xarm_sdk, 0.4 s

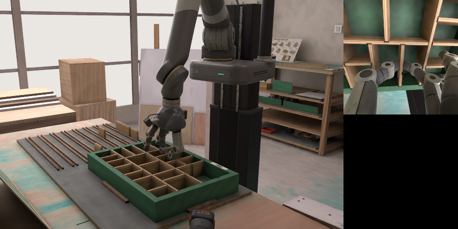R 502 120 69, -3 -10 -99, -20 -97 11, 3, tips 0 -14 174, 30 94 176, 0 12 177, -30 108 170. Base. Camera 1335 906 502, -71 -66 -25, -68 73 0
arm.set_servo_cartesian([502.1, 120.4, 68.8, 174.0, 0.8, -11.7])
arm.set_gripper_position(15)
arm.move_thumb(0.0, -13.8, 174.4)
arm.move_index(30.3, 94.3, 176.0)
arm.move_middle(0.0, 12.1, 176.9)
arm.move_ring(-30.3, 108.2, 170.2)
base.move(0.0, 0.0, 0.0)

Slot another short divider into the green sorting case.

arm.set_servo_cartesian([502.5, 120.6, 66.4, 174.0, 0.7, -11.7])
arm.set_gripper_position(60)
arm.move_thumb(0.0, -17.4, 174.5)
arm.move_index(30.3, 95.2, 175.9)
arm.move_middle(0.0, 15.9, 177.2)
arm.move_ring(-30.3, 108.8, 169.8)
